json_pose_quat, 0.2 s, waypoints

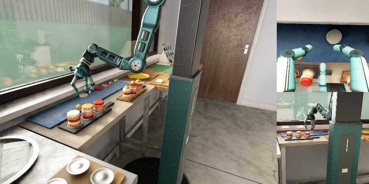R 428 157 69, -1 1 -100, -43 -90 0, 68, tips 0 -42 152, 37 21 152, -36 21 152. Base. Camera -292 851 426, 43 -83 -35, -88 -47 4
{"arm": {"position": [0.428, 0.157, 0.069], "rotation": [0.002, -0.975, 0.220, 0.004], "gripper": 0.068, "thumb": [0.000, -0.042, 0.152], "index": [0.037, 0.021, 0.152], "middle": [-0.036, 0.021, 0.152]}, "base": [0.000, 0.000, 0.000]}

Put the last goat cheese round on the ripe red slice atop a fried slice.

{"arm": {"position": [0.459, 0.129, 0.057], "rotation": [0.001, -0.974, 0.229, 0.000], "middle": [-0.037, 0.021, 0.152]}}
